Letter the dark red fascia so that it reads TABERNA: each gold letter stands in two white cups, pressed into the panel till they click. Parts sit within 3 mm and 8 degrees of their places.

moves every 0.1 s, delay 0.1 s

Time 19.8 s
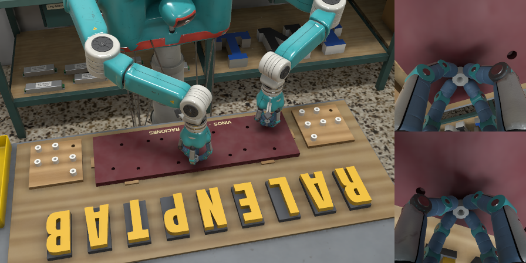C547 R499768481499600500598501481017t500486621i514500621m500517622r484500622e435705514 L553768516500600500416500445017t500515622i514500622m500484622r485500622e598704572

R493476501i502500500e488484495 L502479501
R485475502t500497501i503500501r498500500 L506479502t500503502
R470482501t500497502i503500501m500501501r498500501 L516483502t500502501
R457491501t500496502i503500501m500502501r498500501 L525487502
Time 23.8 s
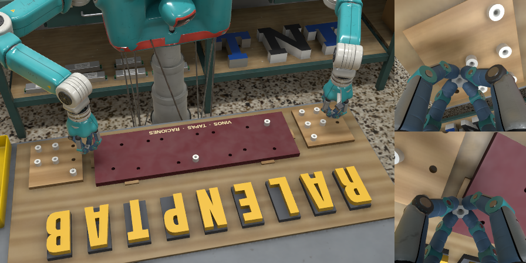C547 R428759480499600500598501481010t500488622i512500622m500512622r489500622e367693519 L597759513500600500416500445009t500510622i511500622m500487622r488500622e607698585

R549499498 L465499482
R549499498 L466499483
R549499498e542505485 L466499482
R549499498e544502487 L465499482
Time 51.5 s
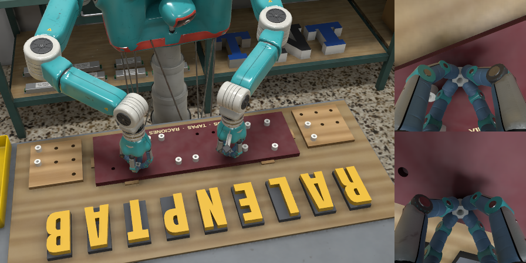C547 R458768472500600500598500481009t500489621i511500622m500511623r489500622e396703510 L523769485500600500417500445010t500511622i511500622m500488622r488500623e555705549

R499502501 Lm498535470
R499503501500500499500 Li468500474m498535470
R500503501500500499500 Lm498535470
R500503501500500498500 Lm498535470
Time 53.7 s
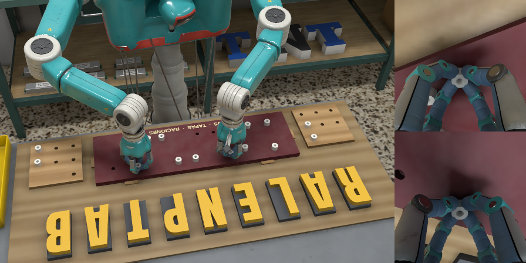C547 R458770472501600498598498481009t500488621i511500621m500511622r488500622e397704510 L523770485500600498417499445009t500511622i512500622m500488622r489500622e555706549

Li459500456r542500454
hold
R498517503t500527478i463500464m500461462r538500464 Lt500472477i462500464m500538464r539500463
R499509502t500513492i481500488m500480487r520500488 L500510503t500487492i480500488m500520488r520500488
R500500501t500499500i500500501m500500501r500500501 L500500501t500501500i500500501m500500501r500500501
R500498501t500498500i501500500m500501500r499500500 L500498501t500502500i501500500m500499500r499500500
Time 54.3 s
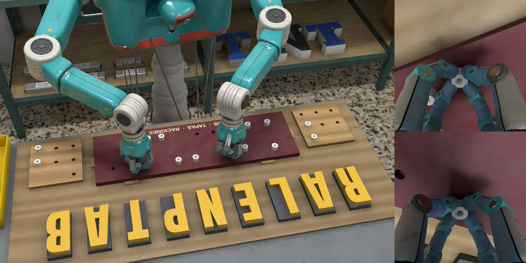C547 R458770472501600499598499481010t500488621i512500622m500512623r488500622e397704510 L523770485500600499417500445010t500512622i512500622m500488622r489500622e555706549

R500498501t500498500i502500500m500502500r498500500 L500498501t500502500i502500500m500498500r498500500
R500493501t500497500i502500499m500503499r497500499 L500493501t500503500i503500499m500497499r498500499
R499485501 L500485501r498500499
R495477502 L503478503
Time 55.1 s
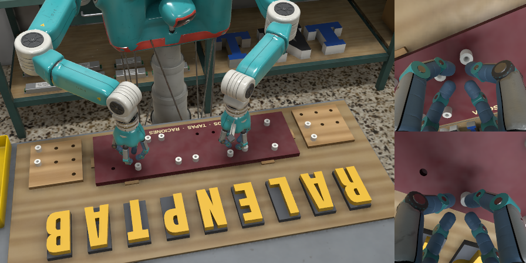C547 R450759474500600500598500481022t500482622i517500622m500518622r482500622e385698512 L529759488501600500417500445022t500518622i518500622m500482622r482500622e567700552

R451498514e456492517 L540497520i502500501
R451500513501500500500e459492519 L540500521t500501500m500499500r499500500
R451500513t500499500 L540500520
R450500513 L540499520501500501500
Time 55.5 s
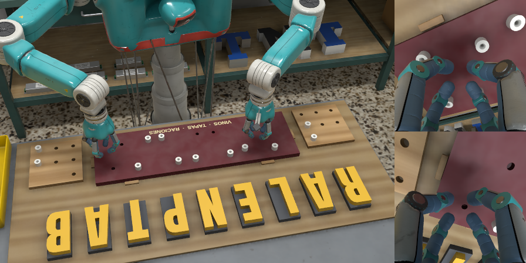C547 R428758479500600500598500481025t500481623i519500623m500520623r481500623e366694520 L547759497501600500417500445025t500519623i520500623m500481623r481500623e585699561

R451499513 L540498520
R451499513 L540500520500500500500
R451499512 L540500520
R451499512 L540499520
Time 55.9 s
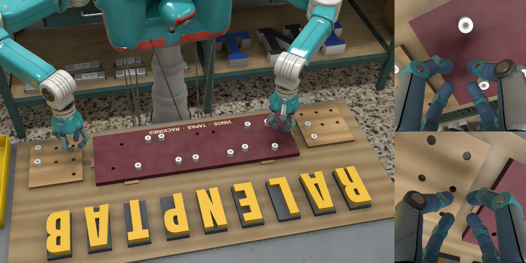C547 R406759484500600500598500481026t500480623i519500623m500520623r481500623e351690533 L565759505500600500417500445026t500520623i520500623m500481623r481500623e598698572

R452499513 L540499520
R456499512 L536499518
R463499510 L531499515
R477499506 L519499509
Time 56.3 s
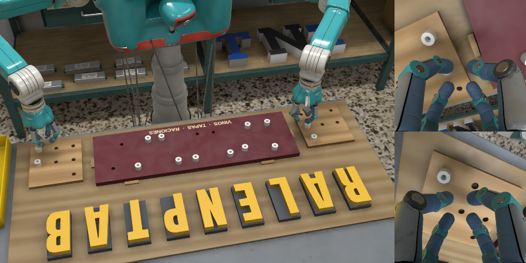C547 R386759489500600500598500481026t500480623i519500623m500520623r481500623e342684545 L581759513500600500416500445026t500520623i520500623m500480623r481500623e606697582

R491499502
hold
hold
R500514500 L500514501
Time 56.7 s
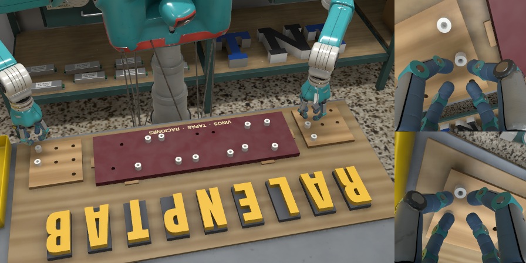C547 R382759489500600500598500481026t500480623i519500623m500520623r481500623e341684546 L584759515500600500416500445026t500520623i520500623m500480623r481500623e607697583

R500528500t500503500i497500500m500496500r503500500 L500528502t500496500i496500500m500503500r503500500
R500527500t500504500i496500500m500495500r504500500 L499527501i495500500m500504500r504500500
R500517500i496500500m500495500e502505496 L499517501t500496500i495500500
R500507501t500504500i496500500m500494499r504500500 L500508502t500495500i495500500m500504500r504500500
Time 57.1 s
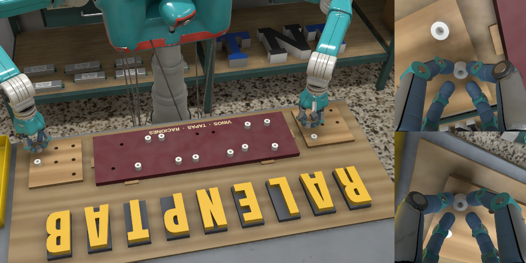C547 R382769489500600500598500481020t500483623i517500623m500517623r483500623e342688543 L584769515500600500417500445020t500516623i517500623m500483623r483500623e606702583

Rt500504500i496500500m500495499r504500500 Li495500500m500504500r504500500
R500499501t500504500i496500500m500495500r504500500 Lt500496500i494500500m500504500r504500500
Rt500499500i495500500m500501500r505500500 Lt500499500i498500499m500501500r501500500
Rt500507497i490500495m500489494r510500495 Lt500486492i479500487m500520488r520500488
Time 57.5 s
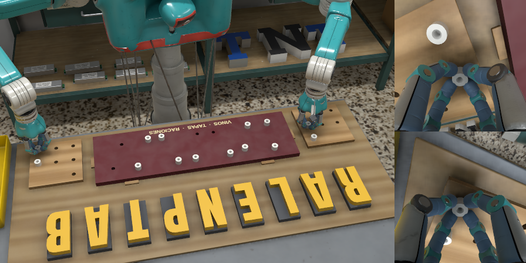C547 R382770489500600500598500481014t500486623i514500623m500514624r486500623e342688543 L584770515500600500417500445014t500513624i513500624m500485623r485500624e606703583

R500498501t500521486i471500478m500470477r529500478 L500497501t500474480i464500467m500536469r536500469
R499490501t500531475i460500459m500459459r540500459 L499489500t500467470i458500452m500542454r542500453
R501480501t500532471i459500454m500458454r541500454 L498479500r541500455
R506475501m500459455 L492474500t500469472i459500454m500541456r541500456
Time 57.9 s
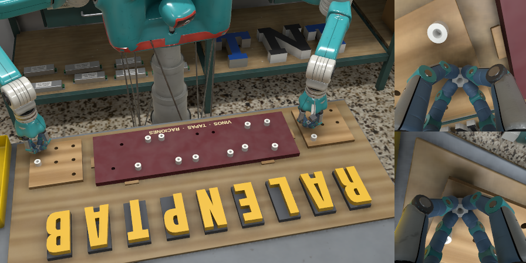C547 R382767489500600500598500481010t500488622i512500622m500511622r489500622e342686544 L584767515500600500417500445009t500510622i511500622m500488622r488500621e606701583

R513475501t500531473i460500456r540500456 L482474499i459500455r541500457
R527483502 L465483497
R539492503 L451492496
R545497504 L446498495
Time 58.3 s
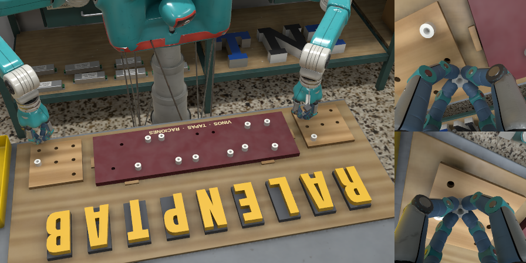C547 R391759490500600500598500481009t500489621i511500622m500511622r489500622e344686541 L573759514500600500417500445009t500510622i511500622m500488622r488500621e603698578

R546498504 L445499495
R546499504e521509475 L444499496
R546499504e523508475 L445499495
R546500504e526510475 L445500495
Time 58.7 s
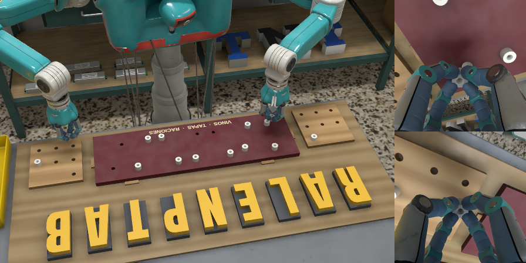C547 R411759492500600500598500481009t500489621i511500622m500511622r489500622e354690530 L548759511500600500417500445009t500510622i511500622m500488622r488500621e592700566

R545500504 L445500496
R545499504 L445499496
R545499505 L446498496
R540499504 L452499496
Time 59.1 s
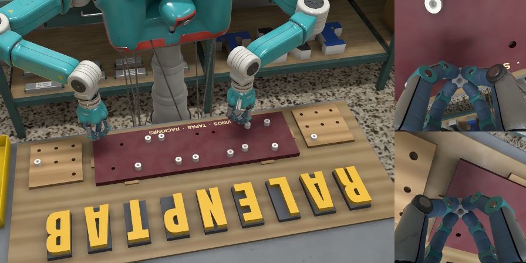C547 R432759494500600500598500481009t500489621i511500622m500511622r489500622e367695520 L524759509500600500417500445009t500510622i511500622m500488622r488500621e576701556

R532499503 L461499497
R518499502 L478499499
R506499502
L500498501
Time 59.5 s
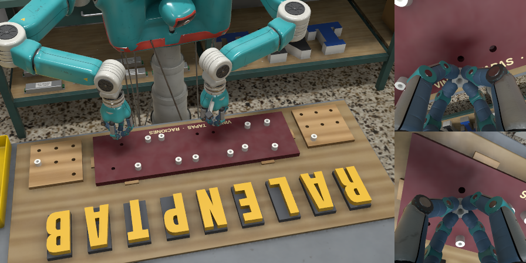C547 R443759494500600500598500481009t500489621i511500622m500511622r489500622e374697516 L511759508500600500417500445009t500510622i511500622m500488622r488500621e567702552

hold
L500499501
hold
R499503501 L500503501
R499511500 L500512501
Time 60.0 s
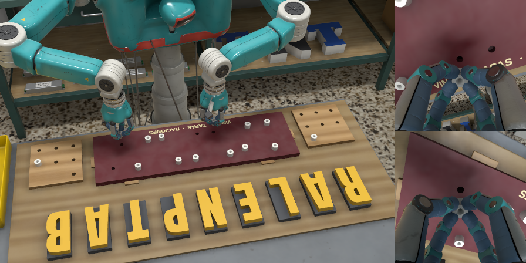C547 R443760495500600500598500481009t500489621i511500622m500511622r489500622e374698516 L511760508500600500417500445009t500510622i511500622m500488622r488500621e567702552

R500516500 L500516501499501500500
R500514500 L500513500
R500510501 L500510501500500500500
R500508501499500500500 L500509501
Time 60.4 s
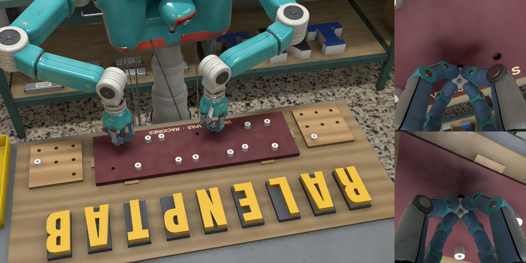C547 R443767494500600500598500481009t500489621i511500622m500511622r489500622e375701516 L511767508500600500416500445009t500510622i511500622m500488622r488500621e567705553

R500506501 L500507501
R499503501
hold
hold
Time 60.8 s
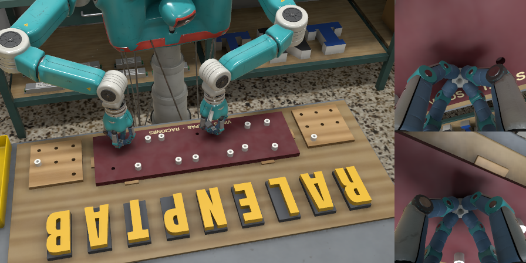C547 R443769495500600500598500481009t500489621i511500622m500511622r489500622e375702516 L511769508500600500416500445009t500510622i511500622m500488622r488500621e567707553

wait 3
R499498500
hold
hold
R498504501 L500505501
R498510502t500530474i460501455r540501455 L500511502
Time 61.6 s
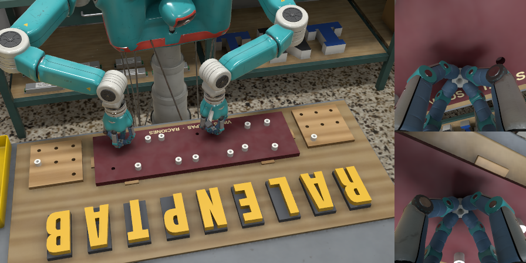C547 R443769495500600500598499481009t500489621i511500622m500511622r489500622e375702516 L511769508500600500416500445009t500510621i511500622m500488621r488500621e567707553

R498512502 L500513503
R498515502e501504500 L500517504
R497515502t500530473i460500456r540500456 L501517504
L501516503
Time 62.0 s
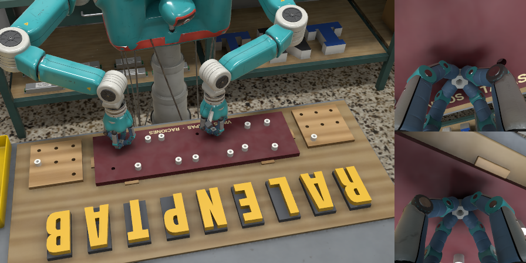C547 R443770495501600498598499481009t500489621i511500621m500511621r489500621e375702516 L511770508499600498416498445009t500510621i511500622m500488621r488500621e567707553

hold
hold
R498506501t500517489i474500482m500474482r526500482 L500507502t500482488i474500481m500526482r525500482
R498499500t500500501i499500500m500499500r501500500 L500499501t500500501i499500500m500501500r501500500
R498498500t500499500i501500500m500501500r499500500 L500498501t500501500i501500500m500499500r499500500
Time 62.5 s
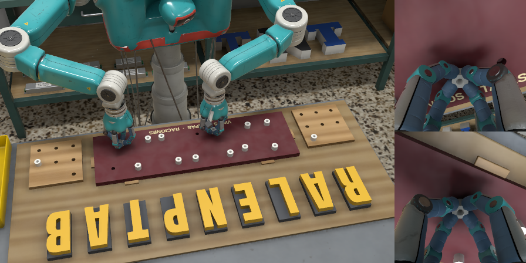C547 R443769495500600499598499481011t500488621i512500622m500512622r488500622e375702516 L511770508500600499416499445011t500511622i511500622m500487622r487500622e567707553

R498497500t500498500i501500500m500502500r498500500 L500498501t500502500i502500500m500498500r499500500
R499491500t500497499i501500499m500502499r498500499 L500492501t500503499i503500499m500498499r498500499
R499484500i501500499 L500484501m500498499
R496478500t500499500 L505476501m500498500r498500499
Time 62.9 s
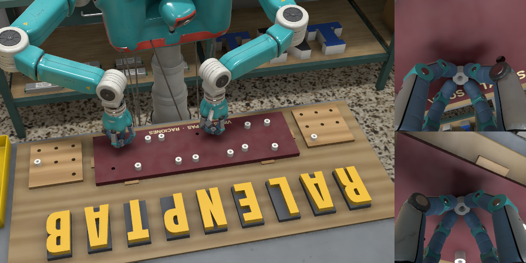C547 R443766494500600500598500481017t500485621i515500622m500515622r486500621e374700516 L511766508500600500416500445017t500515622i515500622m500484621r485500621e568705553

R491477499t500499501i503500500m500502500r497500501 L513474500t500502501i504500501m500498501r498500501
R479482495t500497501i504500501m500503501r496500501 L528480498t500503501i504500501m500498501r497500501
R468489491t500497501m500504501r496500501 L542489497t500504501i504500501m500497501
R463495490t500497501i503500501m500503501r497500501 L548496497r498500501
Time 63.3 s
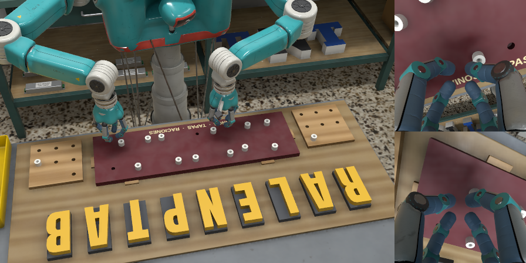C547 R434759492500600500598500481022t500482622i518500622m500518622r482500622e367695519 L523758507500600500416500445022t500518623i518500622m500482622r482500622e576700556

R462498489t500498501r498500501 L549499497m500498501
R461499489 L549499497r499500501
R461500490 L549499496
R462499489 L549500496
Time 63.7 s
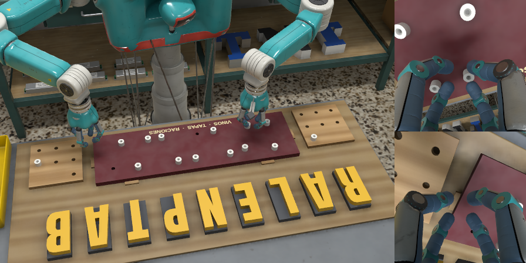C547 R417758486500600500598500481025t500481623i519500623m500519623r481500623e357693526 L545758505500600500416500445026t500519623i519500623m500480623r480500623e588699563

R462499489 L549499497
R462499489e487492513 L549499497
R461500490 L549499497
R461499489 L549499497
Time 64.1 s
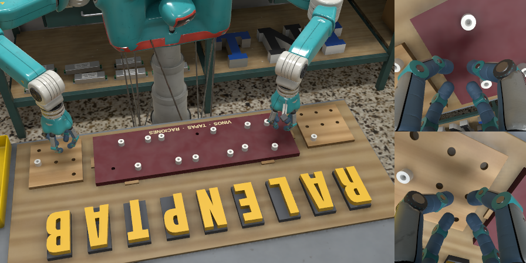C547 R400759481500600500598500481025t500481623i519500623m500519623r481500623e351690533 L567759503500600500416500445026t500519623i519500623m500480623r480500623e596699570

R462499489 L548500497
R467499491 L542500497
R473499493 L535499498500500500500
R484499496 L520498499
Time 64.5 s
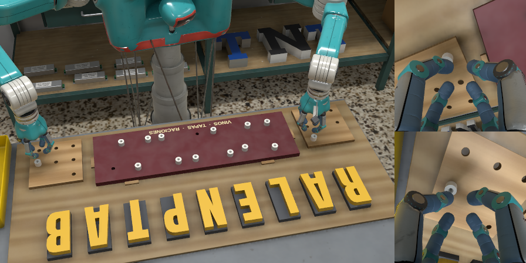C547 R386759476500600500598500481025t500481623i519500623m500519623r481500623e347689536 L586759502500600500416500445026t500519623i519500623m500480623r480500623e599699573

hold
hold
hold
hold
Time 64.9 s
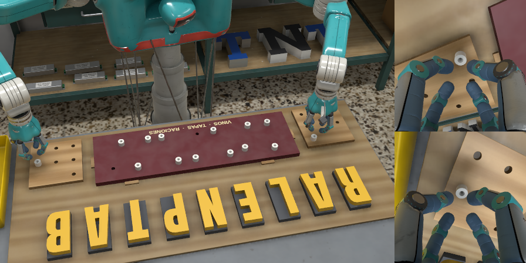C547 R384759476500600499598500481025t500481623i519500623m500519623r481500623e347689537 L587759502500600500416500445026t500519623i519500623m500480623r480500623e599699573

hold
R501499501
hold
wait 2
R500514501501500500500 L500514500
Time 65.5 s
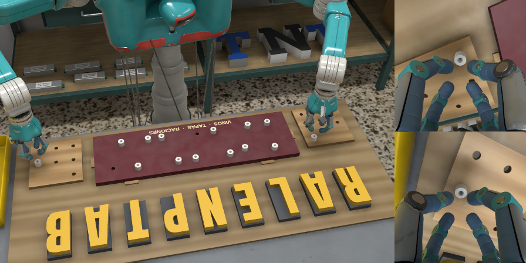C547 R385759476500600499598500481025t500481623i519500623m500519623r481500623e347689537 L587759502500600500416500445026t500519623i519500623m500480623r480500623e599699573

R501528500t500504500i497500500m500497500r504500500 L500528500t500497500i497500500m500504500r504500500
R500527499i496500500m500496500r505500500 L500527500t500496500i496500500r505500500
R500517501t500505500r505500500 L500517501t500496500m500505500r505500500
R500507502t500505500i496500500m500496500r505500500 L500508502t500496500i496500500m500505500r505500500
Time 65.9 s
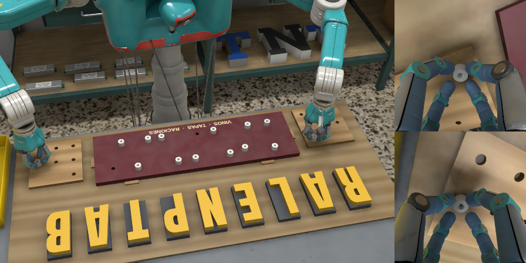C547 R385770476500600501598500481019t500484623i517500623m500516623r484500623e349694535 L587770501500600500416500445019t500516623i517500623m500484623r484500623e598704572

Rt500505500i496500500m500496500r505500500 L499501501500500500500t500496500i496500500m500505500r505500500
R499499500t500505500i496500500m500496500r506500499 Lt500496500i496500500m500505500r505500500
Rt500499500i496500500m500501500r500500499 Lt500499500i495500500m500500499r501500499
Rt500507496i490500495m500489495r512500494 Lt500494497i491500495m500511494r512500494
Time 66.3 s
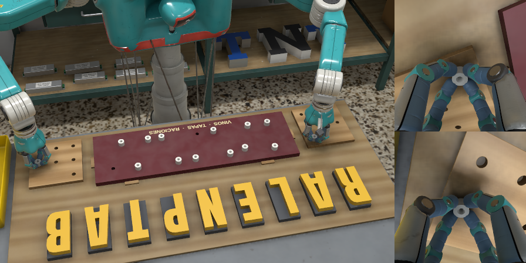C547 R385770476500600500598500481014t500487624i514500624m500515624r487500624e349694535 L587770502500600500416500445014t500513623i514500624m500486624r486500624e597704572

R500498501t500521485i471500478m500470478r531500477 L500497501t500480487i472500480m500530478r531500478
R500489501t500532473i460500459m500459459r542500457 L500489501t500474480i465500469m500537469r537500468
R501480501t500533470i459500454m500458454r543500451 L499479501t500475481i466500471m500535471r536500469
R503477501t500532471i460500456m500458455r543500452 L493474501t500476482i467500472
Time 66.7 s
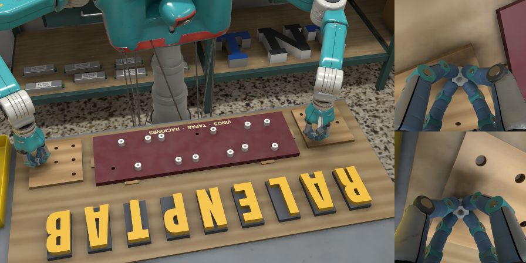C547 R385766476500600500598500481009t500490622i511500621m500513622r489500622e348692535 L587766501500600500416500445010t500511622i512500622m500488622r488500623e598702573

R506479500t500530474i461500461m500460460r541500457 L485475502
R516483499t500526480i466500470m500464469r537500467e506493494 L470483502
R525488498t500524483i468500474m500466473r535500471 L457492503
R530494498 L450497503
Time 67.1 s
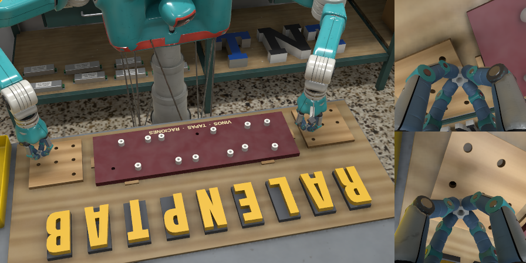C547 R392759475500600500598500481010t500490622i512500621m500513622r488500623e350690533 L574759502500600500416500445010t500511622i512500622m500488622r488500623e597699571

R531498498r535500470 L450498503
R532499498 L450499503
R532499498 L450499503
R531499497 L450499503
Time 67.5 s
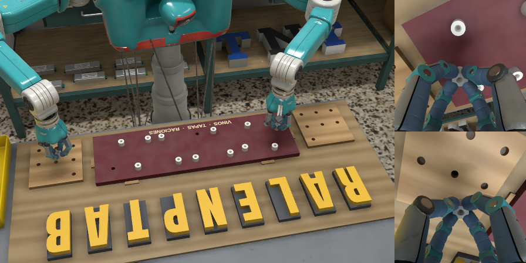C547 R406759474500600500598500481010t500489622i512500622m500513622r488500623e357693527 L552759503500600500416500445010t500511622i512500622m500488622r488500623e590700565

R531499497 L450499503
R531499498 L450499504
R531499498 L450499504
R531499498 L450499503
